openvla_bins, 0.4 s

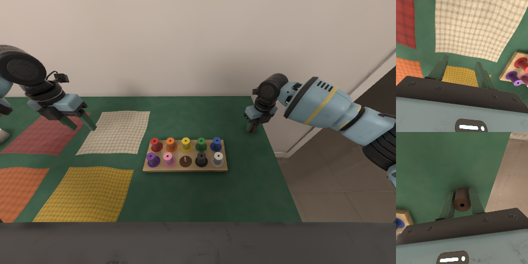R 245 -20 598, 0 61 79, 95 -25 19, 30. L -400 -19 457, -1 62 79, 100 3 -1, 59. Base. Head 0 52. Camera 478, 0 -62 -79

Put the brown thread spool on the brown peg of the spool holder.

128 124 123 128 128 128 61 128 128 128 128 128 128 137 128 128 128 128 128
